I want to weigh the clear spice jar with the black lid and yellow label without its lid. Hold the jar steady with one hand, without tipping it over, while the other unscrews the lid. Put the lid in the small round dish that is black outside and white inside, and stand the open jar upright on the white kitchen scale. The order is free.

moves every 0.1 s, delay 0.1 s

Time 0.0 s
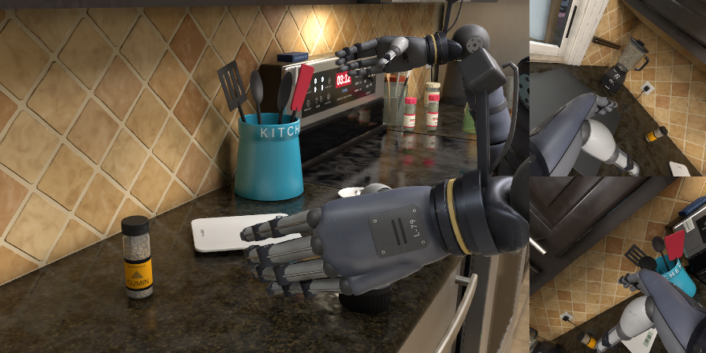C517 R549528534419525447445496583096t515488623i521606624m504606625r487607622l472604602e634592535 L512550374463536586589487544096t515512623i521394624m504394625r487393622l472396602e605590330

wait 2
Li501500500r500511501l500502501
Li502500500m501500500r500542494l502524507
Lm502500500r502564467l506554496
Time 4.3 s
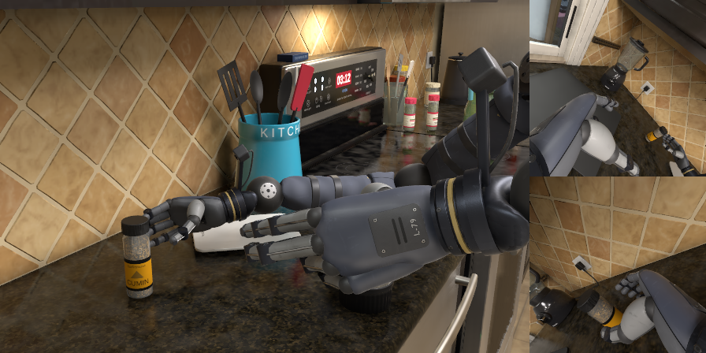C517 R452597475450524417414500552066t515506624i521588626m504587625r488588622l474585610e575590515 L512550374463536586589487544096t515512623i524395624m506394625r490460567l478461560e605590330

R489505482t500505500i500496500m500495500r500495500l499502499
R492503488t500504500i500496500m500495500r500495500l499503498
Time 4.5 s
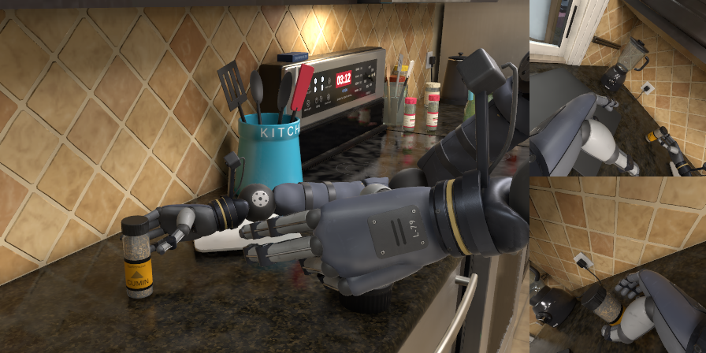C517 R449599470450524417415500552061t515509624i521586626m504584625r488585622l474583611e572590511 L511550374463536586589487544096t515512623i524395624m506394625r490460567l478461560e605590330

R496502493t500504500i500496500m500495500r500495500l499504498
Rt500504500i500495500m500495500r500495500l499506498
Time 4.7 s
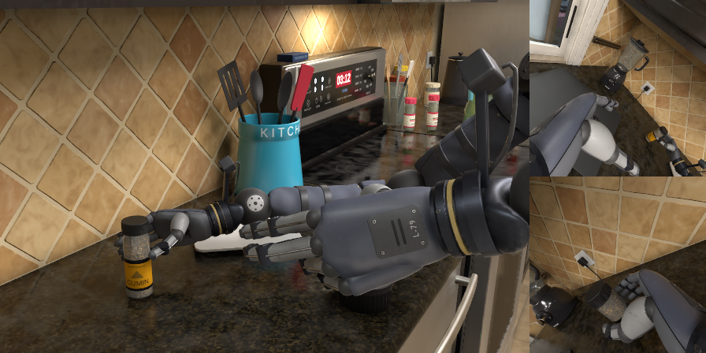C517 R448599468450524417415500552056t515511624i521583626m504581625r488582622l474582611e571590510 L512550374463536586589487544096t515512623i524395624m506394625r490460567l478461560e605590330

Rt500504500i500495500m500495500r500495500l499508498
Rt500504500i500495500m500495500r500495500
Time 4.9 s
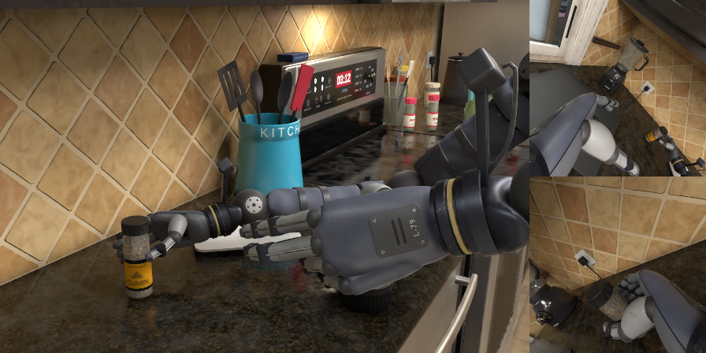C517 R447600468449524417415500552050t515514624i521580626m504578625r488579622l473584611e571590509 L511550374463536586589487544096t515512623i524395624m506394625r490460567l478461560e605590330

Rt500504500i500495500m500495500r500495500
Rt500504500i500494500m500495500r500495500
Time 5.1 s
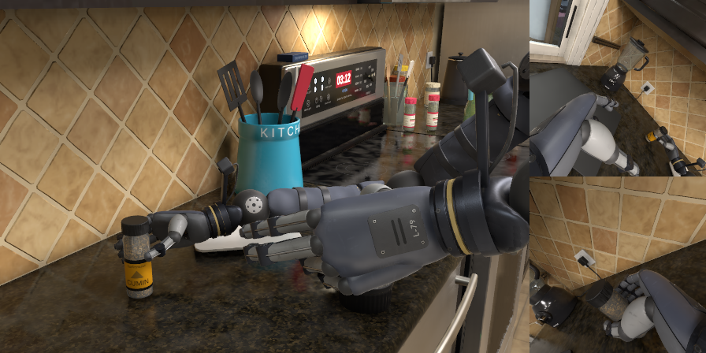C517 R447600468449524417415500552045t515516624i521577626m504575625r488576622l473589609e571590509 L512550374463536586589487544096t515512623i524395624m506394625r490460567l478461560e605590330

Rt500504500i500494500m500495500r500495500
Rt500499500i500494500m500500499r500495500
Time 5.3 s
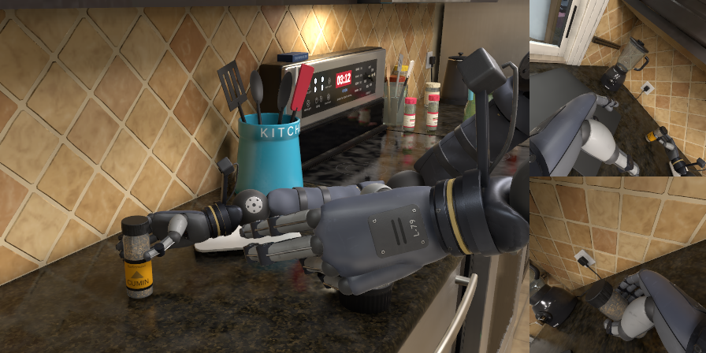C517 R447600468449524417415500552041t515517624i521574626m504573626r488573622l472590609e571590509 L511550374463536586589487544096t515512623i524395624m506394625r490460567l478461560e605590330

Ri500494500m500501500r500499500
Rt500502500i500499500m500499500
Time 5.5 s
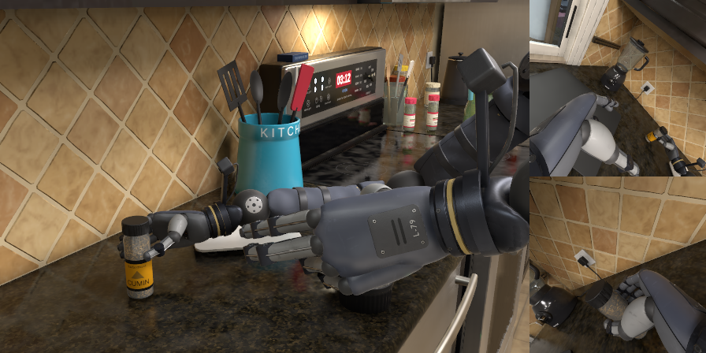C517 R448600468449524417415500552041t515516625i521571626m504572625r488571622l472590609e571590509 L511550374463536586589487544096t515512623i524395624m506394625r490460567l478461560e605590330

Rt501520496i500492498m500494499r500498499
Rt503537489i500484495m500489497r500495499l500499500
